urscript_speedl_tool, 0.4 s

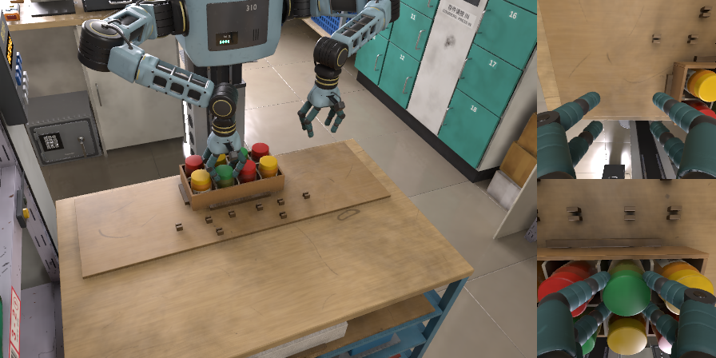R -82 758 907, -1 100 0, -93 -1 -38, 32, tips 19 -24 130, 19 24 130, -19 23 131, -19 -23 131. L 180 674 1017, 0 100 0, -93 0 -38, 55, tips 18 35 131, 19 -36 131, -19 -36 131, -19 36 131. Base. Camera 855, 3 65 76, 100 -5 0

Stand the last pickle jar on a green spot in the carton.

speedl(in_tool([0.000, -0.001, -0.007, 0.00, 0.00, 0.00]), a=5) # right
rq_move(164) # right
set_thumb([0.003, -0.059, 0.017]) # right
set_index([0.000, 0.090, 0.035]) # right
set_middle([0.000, 0.087, 0.036]) # right
set_ring([0.000, -0.089, 0.035]) # right
speedl(in_tool([0.000, 0.000, 0.000, 0.00, 0.00, 0.00]), a=5) # left
rq_move(129) # left
set_thumb([0.000, 0.000, 0.000]) # left
set_index([0.000, 0.000, 0.000]) # left
set_middle([0.000, 0.000, 0.000]) # left
set_ring([0.000, 0.000, 0.000]) # left
set_base([0.000, 0.000, 0.000])
